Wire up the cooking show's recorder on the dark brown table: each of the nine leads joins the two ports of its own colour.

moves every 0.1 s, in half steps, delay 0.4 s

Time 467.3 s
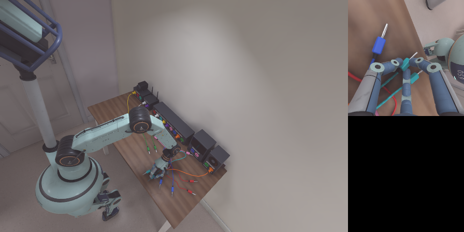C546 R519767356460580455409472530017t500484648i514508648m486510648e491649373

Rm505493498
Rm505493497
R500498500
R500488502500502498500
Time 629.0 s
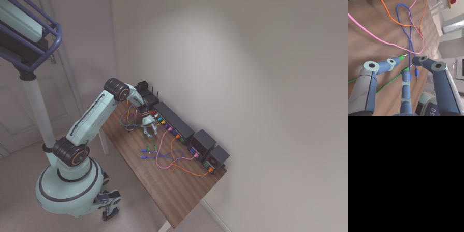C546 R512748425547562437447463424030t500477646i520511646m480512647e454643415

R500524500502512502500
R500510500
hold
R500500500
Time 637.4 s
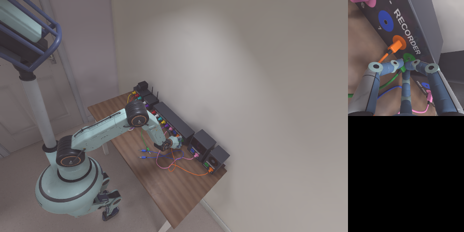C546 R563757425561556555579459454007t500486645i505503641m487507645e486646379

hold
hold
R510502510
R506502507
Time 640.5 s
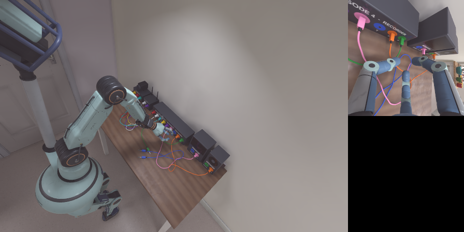C546 R537735419578562503534462414029t500478646i519511647m480511647e456621388

R447518500501538506500
R447524500503538505500
R449528499503538503500
R452528498501536504500
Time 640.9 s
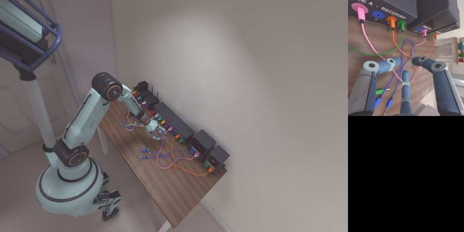C546 R524735418574565482510464407029t500478646i519511647m480511647e451621393

R454530498501536504500
R454536498503538503500
R458540497505538503500
R465544498505538503500
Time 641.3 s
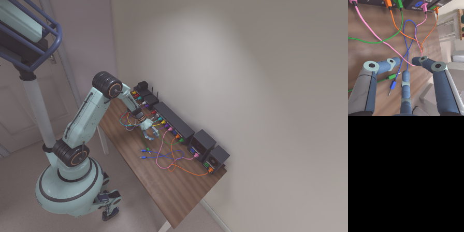C546 R514740417565568466488465407029t500478646i519511647m480511647e449625400

R475550499503534503500
R488554501503528503500
R496546499502522502500
R500532500502516500500
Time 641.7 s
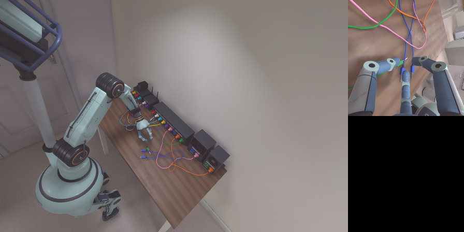C546 R502748416550571450461467414029t500478646i519511647m480511647e450631406

R500516500
hold
R500500498500500502500
hold
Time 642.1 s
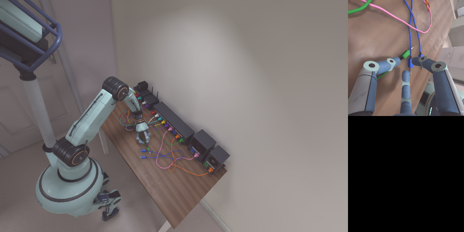C546 R498759416536573442443468424029t500478646i519511647m480511647e454640412

hold
R510502488500498500500
R521504473500496500500
R523510466500496500500
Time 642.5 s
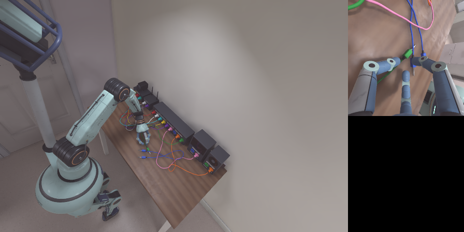C546 R498761415534573441441468426029t500478646i519511647m480511647e455641413

R521516467500496500500
R514524478
R506526490
R502516498
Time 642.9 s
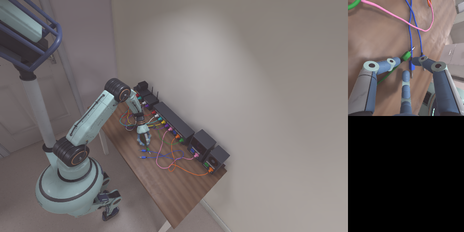C546 R500761413535573441442468425029t500478646i519511647m480511647e457641412

hold
hold
R498504498t500505501i495497500m505497500
R498506498t500511501i490494500m510494500
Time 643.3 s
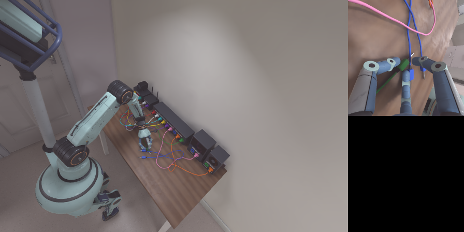C546 R503766408536573442443468424029t500478646i519511647m480511647e460643411

R498506498
R500506498t500505497i492495496m508495496
Rt500509494i487493491m514490490
R500504498500500500500t500513491i484491488m520486485
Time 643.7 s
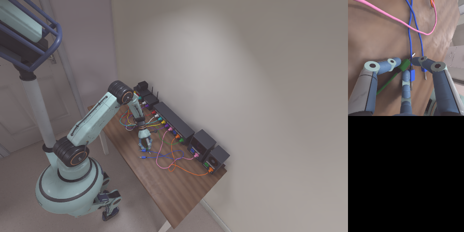C546 R503767408536573442443468424024t500481646i518510647m483510647e460644411

Ri486492491m518487488
Ri488493493m517487488
Ri490494494
Ri491494495m517486488
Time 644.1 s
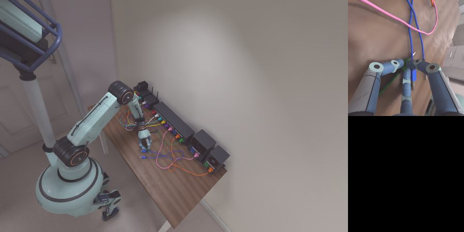C546 R503767407536573442443468424010t500486646i509505644m488509646e460644412

R498504502
R494502510502496502500
R488498521503490503500
R482490537508478508500
R476478548513470513500i492495495m516485487
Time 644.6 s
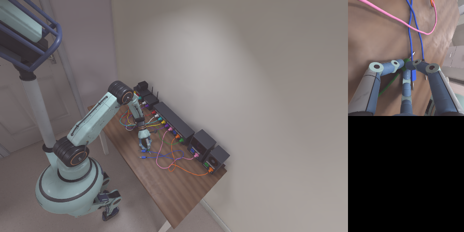C546 R503767407536573442443468424008t500486645i506504642m488509646e460644412

R475456543515468513500t500512494i495497497m514486489
R481440527517472511500t500513493i494496497m516484487
R495430507516478507500i495497497
R508428488515482505500
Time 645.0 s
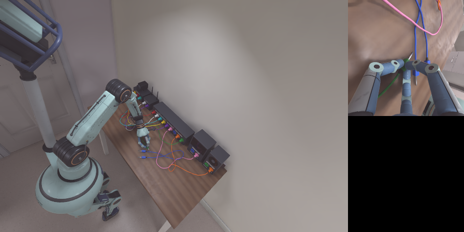C546 R500766414540577449454469417007t500486645i505503642m488508646e457642412

R519430473515484505500t500509495i501500501m511487491
R525434464515488503500
R528436461514490499500i502501501
R528440461512490497500t500510495m511487491
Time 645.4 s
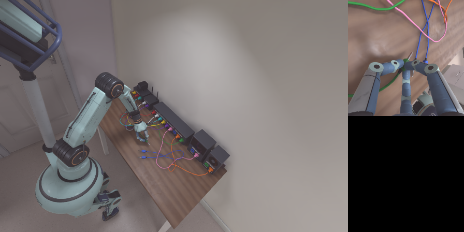C546 R497753418543584467473476407006t500486645i504503642m488508646e450628403

R530440459512490497500
R529442457511492495500
R531444456510492492500
R532442458510490490500
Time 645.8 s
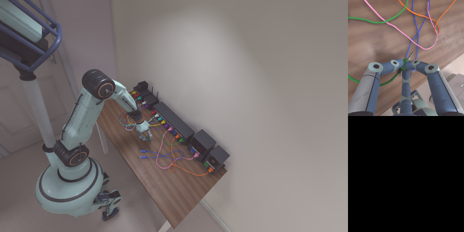C546 R503738411545587481483487402008t500485646i506503642m488507646e445614386

R531442456508490490500
R531444456508492488500t500511494m511486491
R531446456507492486500
R533446456505490487500
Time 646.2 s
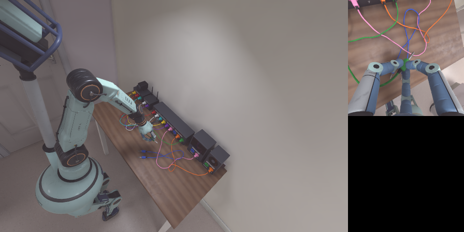C546 R510726402549587491490496401008t500485646i507504643m488507646e437607372

R533448456503490485500
R535448457501492485500i501500501
R537450457501492485500
R543452453498492484500
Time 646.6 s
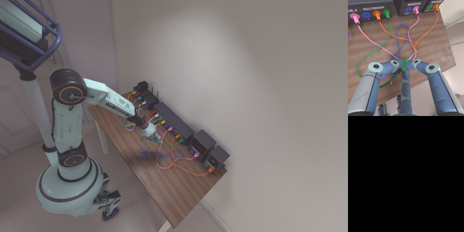C546 R517713392557582501497503400008t500485645i507504643m488507646e428602362

R545458453497494484500
R544464457495494487500
R529478473496496493500
hold
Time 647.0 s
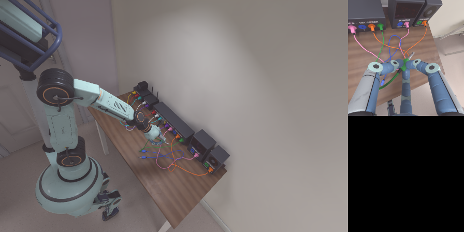C546 R525702383566575506504504400009t500485645i507504643m488507646e421601357

R502496498
hold
hold
hold
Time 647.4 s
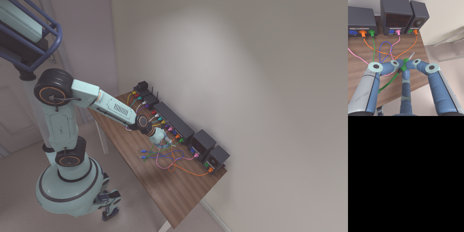C546 R533696376571570507508501400009t500485645i508504644m488507646e420601357

hold
R525492482497496495500
R551488464494492491500
R564496457492490492500
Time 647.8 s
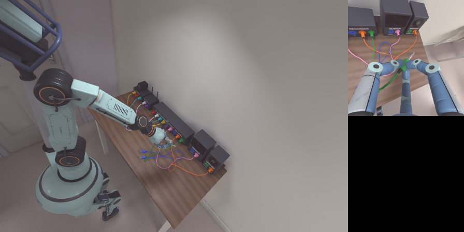C546 R533696376571570506508501400009t500485645i508504644m488507646e420601357

R567504460492488494500
R566516467493486495500t499512494i499498500m512486490
R566528473491486498500
R563538478491484498500t499514493i497497498m513485489
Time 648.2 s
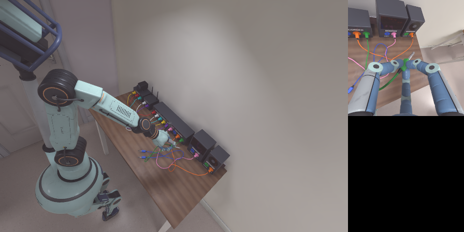C546 R540694371574567507512498401009t500485645i508504644m488507646e423601358

R560546483493482497500t499515492i495496497m515483487
R555552488494480499500t499516491i494496496m516483486
R553556490494480499500
R550560493493478497500t499515492i496497497
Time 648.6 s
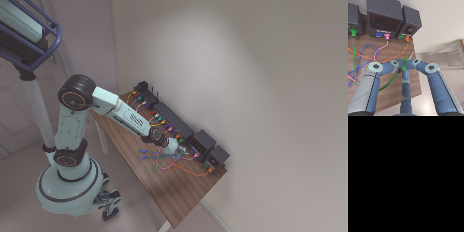C546 R554700365574566511522491403009t500485645i507504644m488507646e438604358

R548560495495478497500
R546560496495478497500t499514492i497498498m516482486
R546560496495478495500t499513493i499500500m514483488
R547560498496478493500t499515492i497499499m516482486
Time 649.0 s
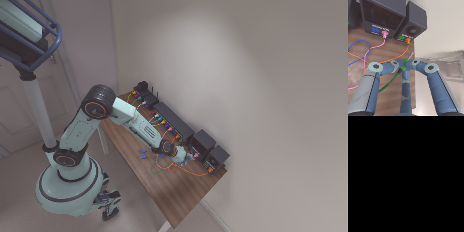C546 R566711363572567519537486408007t500486645i506502643m488507646e455611356

R547560498498478492500t499514493i500500501m514483488
R547560498498478490500t499515492i498499499m516482486
R547562500495478489500t499515492
R546562502495478489500t499515492
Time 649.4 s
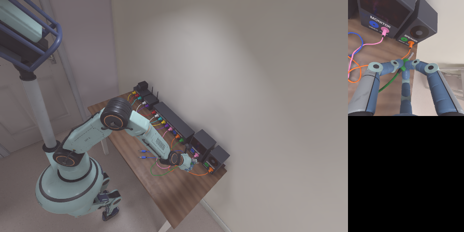C546 R577725362570565528551482416007t500485645i506502643m488507646e471621353

R544562504497476486500t499515492
R543560511498476484500
R542558515498476482500
R539554520498474482500
